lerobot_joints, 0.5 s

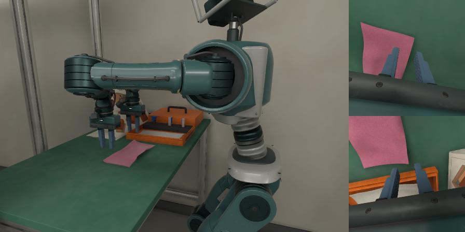R joints 86 32 -98 93 87 -80 -28, 479 -121 71, 0 1 -100, 100 0 0, 30. L joints 92 26 -106 91 -88 75 -25, 475 93 69, -1 0 -100, 100 0 -1, 30. Torso joints 395. Base. Camera -37 785 389, 31 -92 -24, -95 -32 0
{"right_j1.pos": 86.4, "right_j2.pos": 31.9, "right_j3.pos": -97.9, "right_j4.pos": 93.4, "right_j5.pos": 86.8, "right_j6.pos": -79.8, "right_j7.pos": -28.2, "right_grip.pos": 27, "left_j1.pos": 91.9, "left_j2.pos": 26.1, "left_j3.pos": -105.7, "left_j4.pos": 91.3, "left_j5.pos": -87.8, "left_j6.pos": 75.2, "left_j7.pos": -25.1, "left_grip.pos": 27, "t1.pos": 395.5, "forward.pos": 0.0, "left.pos": 0.0, "turn_left.pos": 0.0}

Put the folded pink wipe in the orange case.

{"right_j1.pos": 85.4, "right_j2.pos": 30.8, "right_j3.pos": -98.1, "right_j4.pos": 92.9, "right_j5.pos": 86.0, "right_j6.pos": -79.3, "right_j7.pos": -25.1, "right_grip.pos": 27, "left_j1.pos": 91.0, "left_j2.pos": 25.9, "left_j3.pos": -106.0, "left_j4.pos": 89.5, "left_j5.pos": -88.5, "left_j6.pos": 74.7, "left_j7.pos": -29.1, "left_grip.pos": 27, "t1.pos": 395.3, "forward.pos": 0.0, "left.pos": -0.1, "turn_left.pos": 0.0}
